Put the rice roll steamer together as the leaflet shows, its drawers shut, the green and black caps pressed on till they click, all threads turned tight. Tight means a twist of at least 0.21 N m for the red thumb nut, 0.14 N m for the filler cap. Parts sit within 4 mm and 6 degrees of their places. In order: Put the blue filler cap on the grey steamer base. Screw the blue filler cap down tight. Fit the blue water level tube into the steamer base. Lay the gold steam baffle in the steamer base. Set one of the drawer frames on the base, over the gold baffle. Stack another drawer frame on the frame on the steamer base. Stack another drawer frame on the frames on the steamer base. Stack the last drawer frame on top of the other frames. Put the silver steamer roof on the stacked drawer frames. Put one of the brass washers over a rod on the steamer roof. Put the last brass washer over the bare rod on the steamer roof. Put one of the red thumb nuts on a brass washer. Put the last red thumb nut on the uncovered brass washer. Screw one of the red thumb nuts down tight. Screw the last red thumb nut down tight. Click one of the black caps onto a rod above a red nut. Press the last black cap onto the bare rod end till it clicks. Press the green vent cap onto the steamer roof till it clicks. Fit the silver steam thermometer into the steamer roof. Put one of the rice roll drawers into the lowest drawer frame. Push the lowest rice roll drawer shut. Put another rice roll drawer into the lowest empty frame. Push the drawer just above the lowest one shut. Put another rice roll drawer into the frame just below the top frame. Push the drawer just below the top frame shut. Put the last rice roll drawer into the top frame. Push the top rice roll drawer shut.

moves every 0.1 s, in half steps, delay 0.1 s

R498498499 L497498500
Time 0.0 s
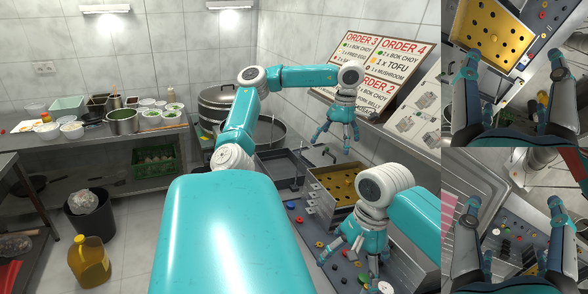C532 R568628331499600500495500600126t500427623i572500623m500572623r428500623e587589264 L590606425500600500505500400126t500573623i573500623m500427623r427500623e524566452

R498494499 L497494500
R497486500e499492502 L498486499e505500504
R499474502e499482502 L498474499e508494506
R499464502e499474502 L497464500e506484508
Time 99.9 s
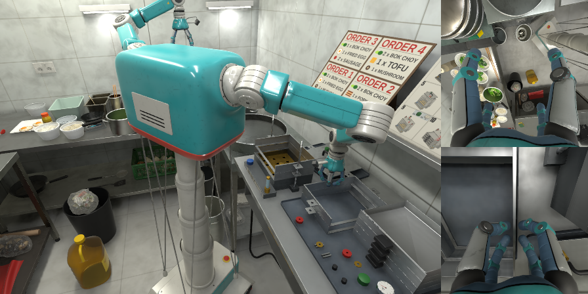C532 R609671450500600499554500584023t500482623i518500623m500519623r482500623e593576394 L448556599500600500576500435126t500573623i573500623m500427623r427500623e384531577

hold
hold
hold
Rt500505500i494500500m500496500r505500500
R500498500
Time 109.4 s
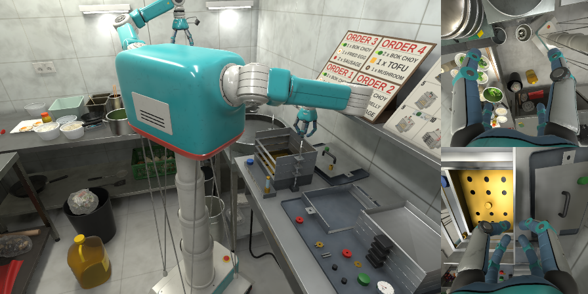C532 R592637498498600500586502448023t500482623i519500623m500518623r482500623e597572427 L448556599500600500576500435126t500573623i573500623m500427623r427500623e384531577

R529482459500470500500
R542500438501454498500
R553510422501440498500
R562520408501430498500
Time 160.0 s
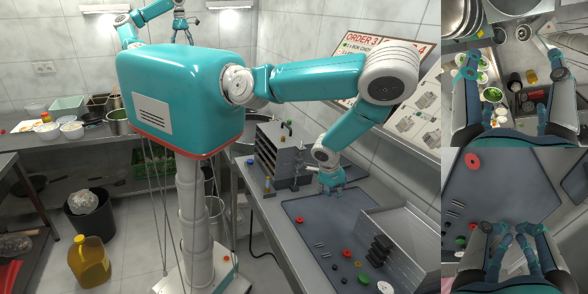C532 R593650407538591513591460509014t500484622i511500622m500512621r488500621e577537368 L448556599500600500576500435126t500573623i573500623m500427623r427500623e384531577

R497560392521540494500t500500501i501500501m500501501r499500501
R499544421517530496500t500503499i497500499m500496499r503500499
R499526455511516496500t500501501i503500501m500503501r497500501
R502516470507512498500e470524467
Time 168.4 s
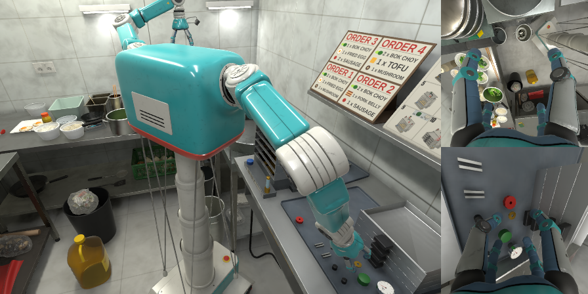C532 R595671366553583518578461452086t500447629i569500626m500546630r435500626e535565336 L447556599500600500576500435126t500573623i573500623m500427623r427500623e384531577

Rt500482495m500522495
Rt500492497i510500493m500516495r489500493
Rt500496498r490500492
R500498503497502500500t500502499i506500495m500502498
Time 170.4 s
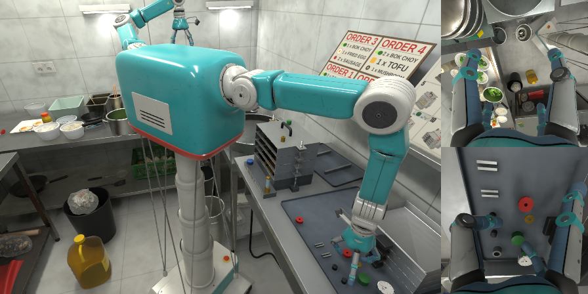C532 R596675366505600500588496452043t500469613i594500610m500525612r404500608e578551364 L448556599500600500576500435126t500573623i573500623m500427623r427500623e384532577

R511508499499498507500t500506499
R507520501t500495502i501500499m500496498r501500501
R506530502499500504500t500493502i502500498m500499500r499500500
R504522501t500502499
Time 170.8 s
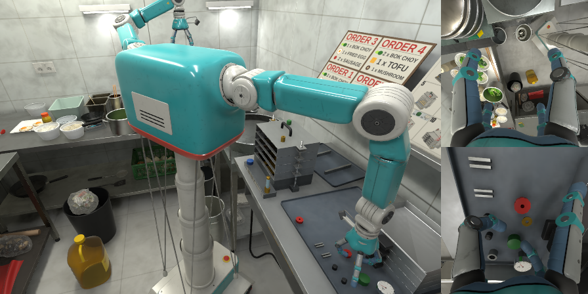C532 R598679366501600500588499453037t500473612i594500610m500522611r404500609e579555365 L447556599500600500576500435126t500573623i573500623m500427623r427500623e384532577

Ri503500497
Rm500501500
hold
R500494500t500501500
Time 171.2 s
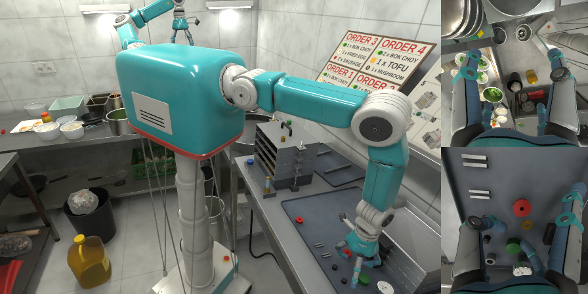C532 R598681366500600500588500453033t500476611i594500610m500523611r405500609e579558365 L447556599500600500576500435126t500573623i573500623m500427623r427500623e384532577

R500476500
R498452499
R500430497
R500420500
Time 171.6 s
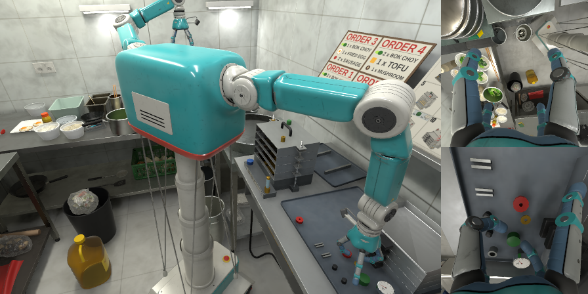C532 R598674366500600500588500453033t500477611i594500610m500523611r405500609e579553365 L448556599500600500576500435126t500573623i573500623m500427623r427500623e384532577

R500422500
R501434498
R500460500
hold
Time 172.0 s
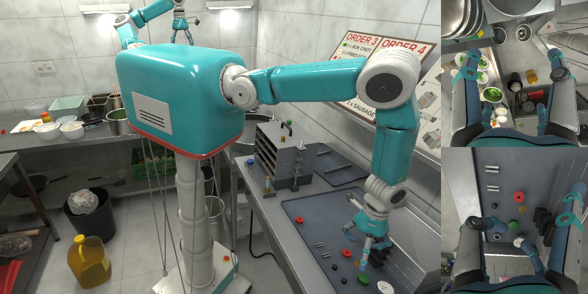C532 R599659366500600500588500453033t500477611i594500610m500523611r405500609e577538366 L448556599500600500576500435126t500573623i573500623m500427623r427500623e384532577

hold
hold
Rt500498502i502500498m500502502r500500499
Rt500490507i497500502m500512509r505500503
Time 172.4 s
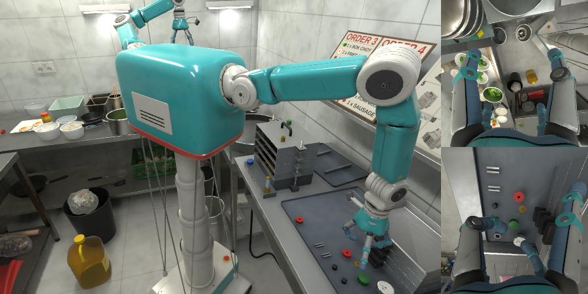C532 R599659367500600500588500453033t500477611i594500610m500523611r405500610e577537366 L448556599500600500576500435126t500573623i573500623m500427623r427500623e384532577

Rt500473513i491500507m500530514r513500509
Rt500459511i485500510m500540510r514500509
Rt500465505i487500508m500537503r515500508
Rr509500503
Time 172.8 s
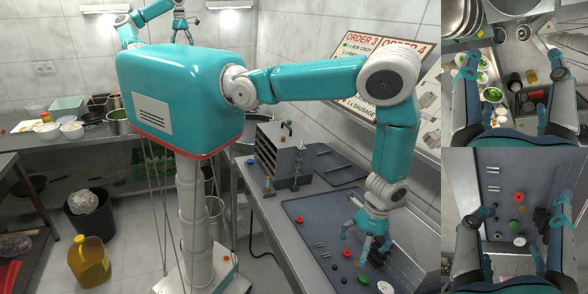C532 R599659367500600500588500453099t500444626i582500620m500556625r421500621e577537366 L448556599500600500576500435126t500573623i573500623m500427623r427500623e384532577

Rt500489498m500511498
Rr500500499
hold
R498498496496492505500t500510500i492500499m500492500r507500500
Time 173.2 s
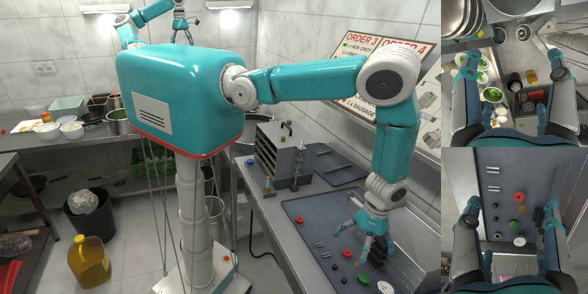C532 R599659367500600500588500453126t500428624i572500625m500572623r428500623e577537366 L448556599500600500576500435126t500573623i573500623m500427623r427500623e384532577

R494496492488476514500t500512500i488500499m500488500r512500500
R488500492483460514500t500510499
R484506497479448509500t500507499i495500497m500490499r510500499
R482510503480440502500t500506500i492500499m500490500r510500500
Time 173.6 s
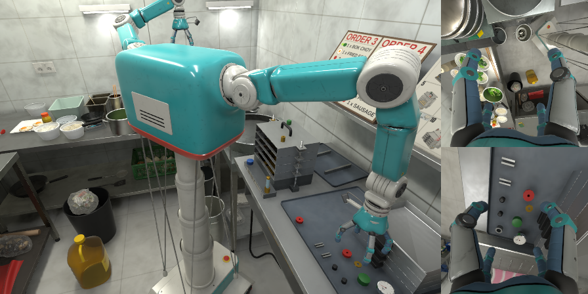C532 R596659365493599489596504473108t500439623i560500624m500560624r439500624e577538366 L448556599500600500576500435126t500573623i573500623m500427623r427500623e384532577

R484514507487438494500t500506500i490500499m500489500r511500500
R487518510493438489500t500506500i489500500m500488500r512500500
R488518511493438486500t500507500i489500500m500489500r511500500
R492520512494436485500t500507500i488500500m500489500r512500500
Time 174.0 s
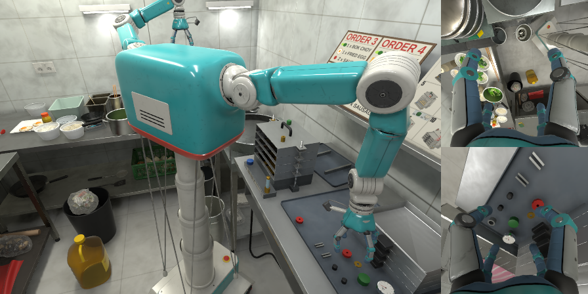C532 R593663366509597478597497524084t500448623i548500623m500546623r453500623e577541365 L448556599500600500576500435126t500573623i573500623m500427623r427500623e384532577

R497522510496434483500t500507500i488500500m500488500r512500500
R501524508491428482500t500508500i488500500m500488500r512500500e490536478
R502526510483422480500t500508500i488500500m500488500r512500500
R501526508478426479500t500511500i488500500m500487500r513500500
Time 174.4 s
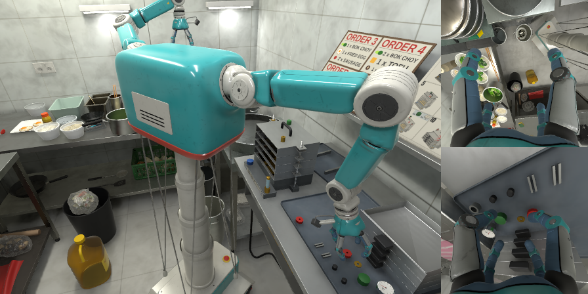C532 R594668368529594481575490566065t500456623i536500623m500534624r465500624e577546363 L448556599500600500576500435126t500573623i573500623m500427623r427500623e384532577

R505526512479436482500t500512500i488500500m500487500r513500500
R505524507480450486500t500512500i487500500m500487500r513500500
R506524505483462489500t500513500i488500500m500494500r506500500
R510526501486476491500t500513499i494500499m500494499r507500499
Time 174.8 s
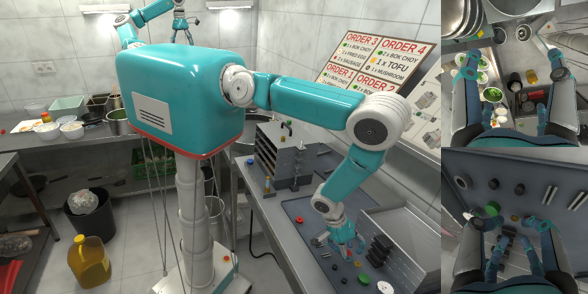C532 R595674370548586484538496592037t500470623i522500624m500520624r479500624e574557359 L448556599500600500576500435126t500573623i573500623m500427623r427500623e384532577

R517534499491484495500t500510499i497500499m500498499r502500499
R515528497t500503498i493500497m500491497r509500497
R507512498498498499500t500503500i498500500m500498500r502500500
Rt500501500i498500499m500498499r502500499
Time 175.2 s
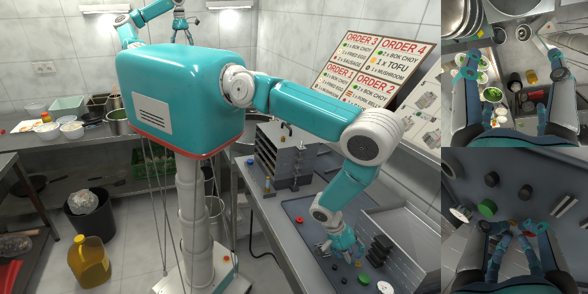C532 R599680370552584484529500596020t500481622i515500622m500514622r486500622e573566358 L448556599500600500576500435126t500573623i573500623m500427623r427500623e384532577

Rt500505499i495500498m500495498r505500498
Rt500499500i501500500m500501500r499500500
R508496496t500502499i497500499m500496499r504500499
R519492493t500502501i499500502m500499502r501500502
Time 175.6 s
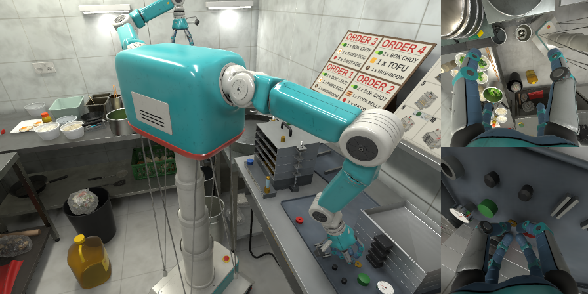C532 R599680370552584484529500596016t500483622i513500621m500512622r487500621e573566358 L447556599500600500576500435126t500573623i573500623m500427623r427500623e384532577

R526494494i499500502
R528500492t500502501i498500501
R522506492t500504500i498500500
R515512494t500501500i497500499m500497499r503500499
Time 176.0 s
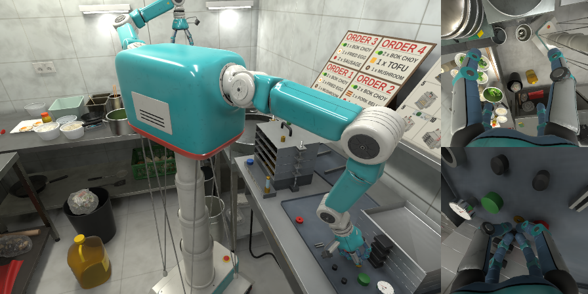C532 R605680368552584484529500596012t500486623i511500623m500511623r489500623e573566359 L448556599500600500576500435126t500573623i573500623m500427623r427500623e384532577

R510512498t500505498i492500497m500492496r509500496
R506508500t500501500i498500500m500498499r503500499
R503504497t500504498i495500497m500495497r506500497
Rt500499500i501500500m500501500r499500500
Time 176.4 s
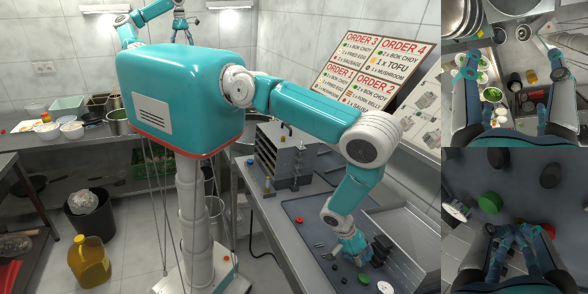C532 R606682368552584484529500596006t500489622i508500622m500508622r492500622e573568359 L448556599500600500576500435126t500573623i573500623m500427623r427500623e384532577

Rt500500501i503500501m500502501r497500501
hold
R500498500
R500500500
R500502500
R500504500m500501500
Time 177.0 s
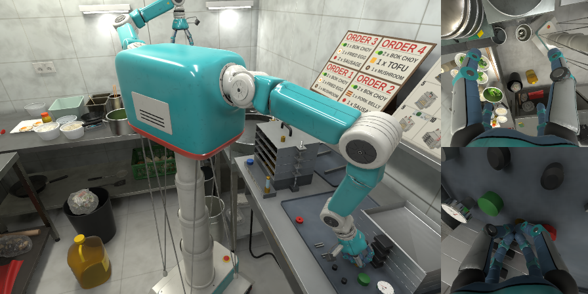C532 R606683368552584484529500596007t500489623i511500623m500510623r490500623e573568359 L448556599500600500576500435126t500573623i573500623m500427623r427500623e384532577

R500506500
R498506499
R500498500
R500496500
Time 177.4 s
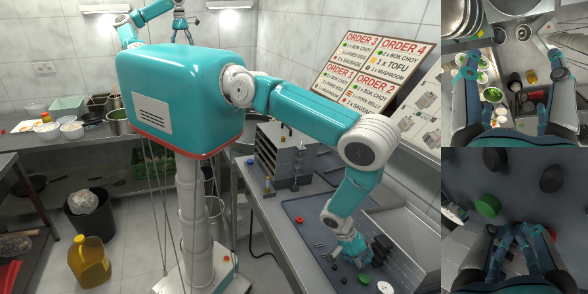C532 R606684368552584484529500596008t500489623i509500622m500511623r490500623e573570359 L447556599500600500576500435126t500573623i573500623m500427623r427500623e384532577

Ri502500501
Ri501500501
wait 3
Ri502500501
hold
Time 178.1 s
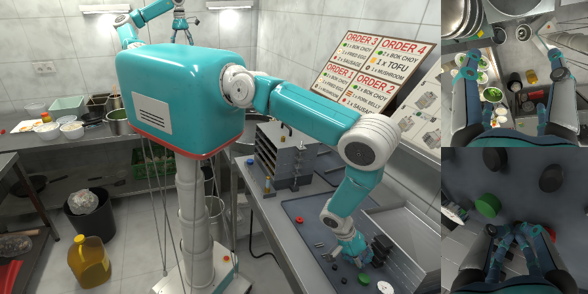C532 R606684368552584484529500596008t500489623i510500623m500511623r490500623e573569359 L448556599500600500576500435126t500573623i573500623m500427623r427500623e384532577

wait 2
R498500499i503500501
hold
R498502499
hold
R494500498i504500502
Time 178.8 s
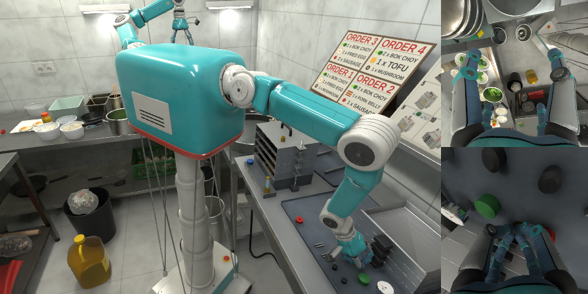C532 R606684368552584484529500596008t500489623i509500622m500511623r490500623e573570359 L447556599500600500576500435126t500573623i573500623m500427623r427500623e384532577

R488500495i505500502
R487500494i505500503
R487500494i506500503
R484502494i507500503
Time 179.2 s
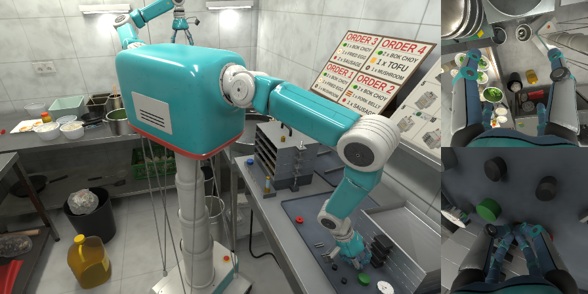C532 R604684367552584484529500596008t500489623i508500622m500511623r490500623e572570359 L448556599500600500576500435126t500573623i573500623m500427623r427500623e384532577

R482502493
R480500493i508500503
R481500494i509500504
R484500494i510500504
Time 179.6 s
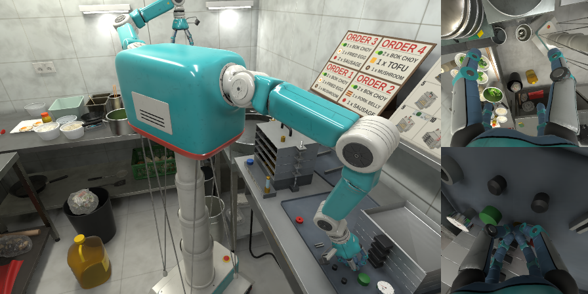C532 R601684366552584484529500596008t500489623i508500622m500511623r490500623e571570358 L448556599500600500576500435126t500573623i573500623m500427623r427500623e384532577

R488502495
R493502496i511500505
Ri512500505
hold
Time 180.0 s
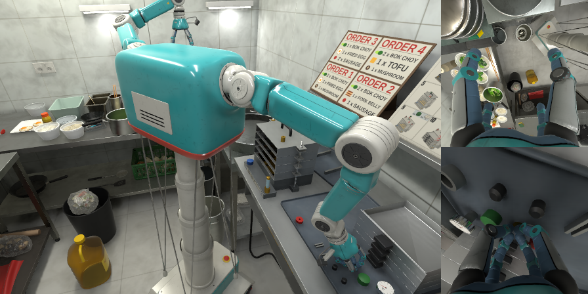C532 R600684366553583484529500596008t500489623i508500622m500511623r490500623e571570357 L448556599500600500576500435126t500573623i573500623m500427623r427500623e384532577

Ri513500505
R490492499
R483474501i514500505
R485452503i512500504
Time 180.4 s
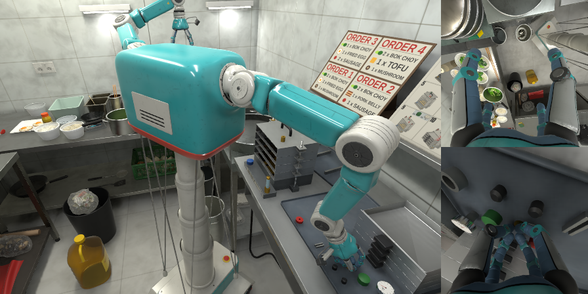C532 R598682366552584484529500596008t500489623i516500625m500511623r490500623e571568357 L448556599500600500576500435126t500573623i573500623m500427623r427500623e384532577

R492434504i499500500
R496430499i493500497
R500436500i491500497
R501452498
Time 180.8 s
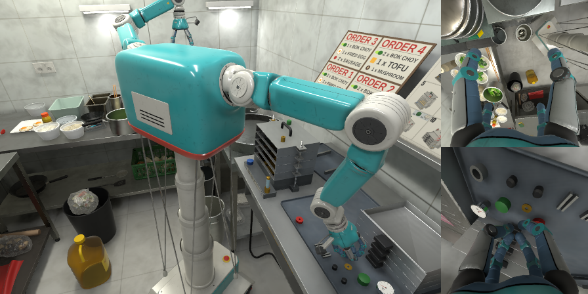C532 R596670366552584484529501596008t500489623i515500625m500511623r490500623e573557358 L448556599500600500576500435126t500573623i573500623m500427623r427500623e384532577

R500476500
hold
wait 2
Rt500497501i504500501m500503501r495500502
Rt500482505i522500505m500518505r474500507
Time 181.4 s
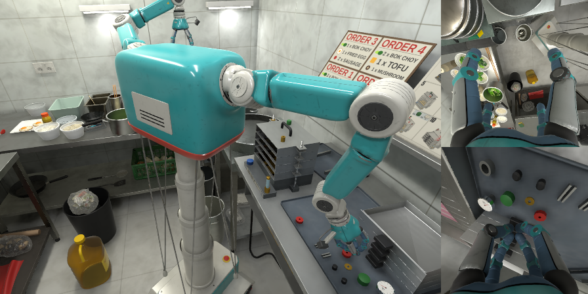C532 R596666366552584484529500596008t500489623i511500623m500511623r490500623e574551359 L448556599500600500576500435126t500573623i573500623m500427623r427500623e384532577

Rt500464506i549500504m500535506r450500504
Rt500453502i575500488m500546502r426500487
Rt500461498i563500482m500542498r438500481
Rt500475495r461500482
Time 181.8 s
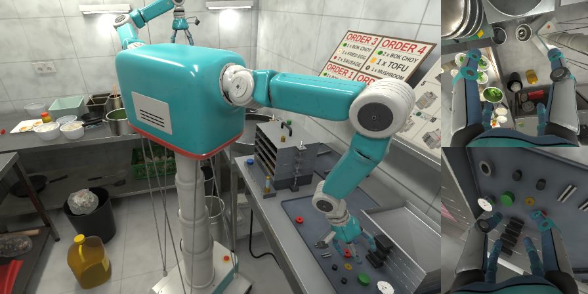C532 R596666366552584484529500596071t500456629i555500629m500540629r445500629e574551359 L448556599500600500576500435126t500573623i573500623m500427623r427500623e384532577

Rt500485495i516500489m500519495
Rt500491496i508500493r492500494
Rt500495498i506500495
Rt500497499i506500495
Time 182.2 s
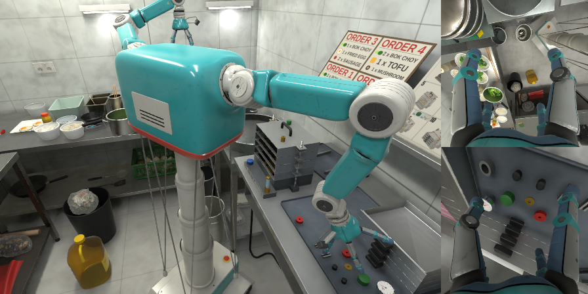C532 R596666366552584484529500596126t500429624i591500613m500570624r406500611e574551359 L448556599500600500576500435126t500573623i573500623m500427623r427500623e384532577

R498498496505510504500t500511500i504500496m500493499
R495500493512528508500t500513500i503500497m500489499
R492504491518546513500t500512500m500489500
R491506489523562517500t500508500m500489500
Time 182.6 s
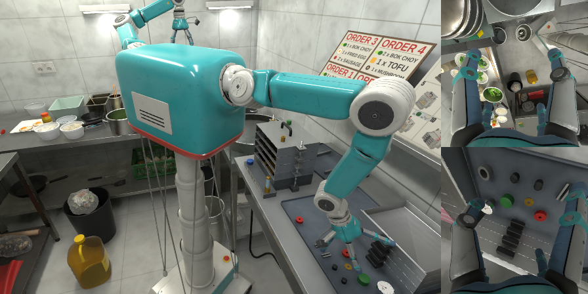C532 R596666366548586483538497593116t500436624i595500609m500565624r404500609e574550360 L448556599500600500576500435126t500573623i573500623m500427623r427500623e384532577

R489506488523574519500t500506500m500489500
R489506485516584521500t500506500m500489500
R490508487512584520500t500506500m500489500
R495508488506578518500t500506500m500489498
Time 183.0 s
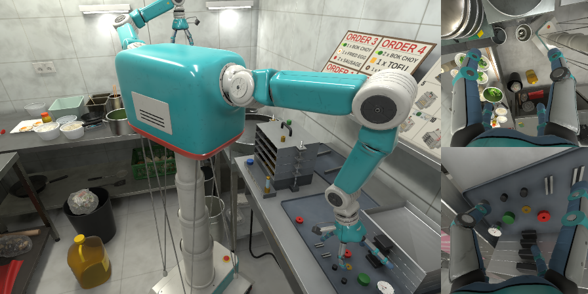C532 R593668363525594477581493558094t500445623i596500609m500552623r404500609e576547362 L447556599501600500576500435126t500573623i573500623m500427623r427500623e384532577

R496508486501576517500t500507500m500489495
R499508486504568517500t500507500m500488492
R506508484508558515500t500508499m500487490
R513506482511552512500t500507497m500488492
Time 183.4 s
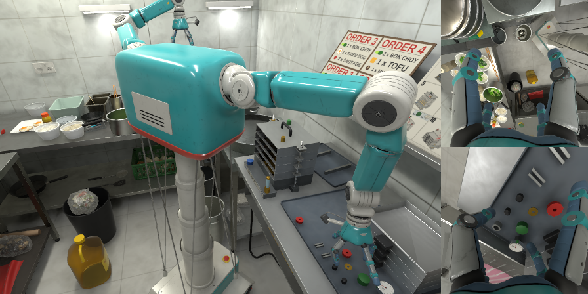C532 R592670360498597474600504506072t500453623i596500608m500538619r404500609e577549363 L448556599500600500576500435126t500573623i573500623m500427623r427500623e384532577

R516510490516552506500t500509493m500489495
R519512503521552497500t500511491m500497498
R520516520520548486500t500512491m500496500
R517522533515538479500t500510494
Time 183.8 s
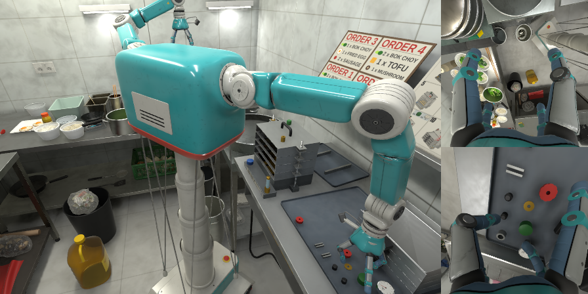C532 R595673359487599490594509468048t500464617i596500608m500526611r404500609e576553362 L448556599500600500576500435126t500573623i573500623m500427623r427500623e384532577

R511528533510526479500t500507497
R505534522506514487500t500504500m500499500
R504526511504506493500t500495502i499500501m500495498r501500501
R500510503t500496500i501500500m500499499r500500499
